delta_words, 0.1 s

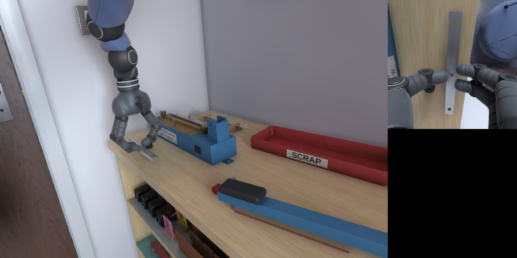R -194 304 705, 0 100 0, -81 0 -59, 11, tips 0 -18 159, 15 15 160, -15 15 160. Camera 339, -3 35 94, 100 10 0

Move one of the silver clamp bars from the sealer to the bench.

R left 1 down 20 near 1 tipaway 0 close 11t500508495i500494497m500494497
